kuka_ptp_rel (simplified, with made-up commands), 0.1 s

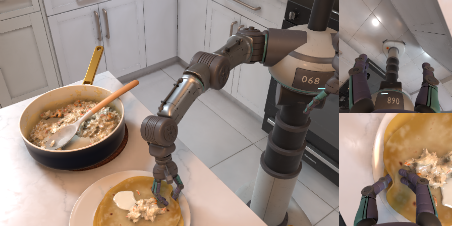R joints 107 25 -2 31 14 -62 33, 493 -340 28, 33 19 -93, 46 -89 -2, 10, tips 0 -10 96, 8 10 97, -8 12 96. L joints 128 5 80 71 128 97 -26, 326 -5 198, 0 0 -100, 0 -100 0, 83, tips 0 50 96, 8 -49 97, -8 -49 97. Torso joints 309. Camera 1002 -244 719, -76 -14 -64, -18 98 0

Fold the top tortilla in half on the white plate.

R: GRIP(11.1)
